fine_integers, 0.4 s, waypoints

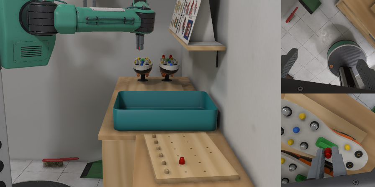R 660 1 219, -1 0 -100, -11 99 0, 15. L 552 373 437, 0 0 -100, 0 -100 0, 110. Base. Camera -349 -1545 431, 53 81 -24, 84 -55 0
66016,99,21899,1797,-31292,38,1452,55184,37332,43660,31408,-2,-28,11000,0,0,0

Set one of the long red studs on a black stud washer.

70617,7844,20099,6169,-30791,34,13,55161,37289,43689,31410,-1,-15,11000,1,16,6
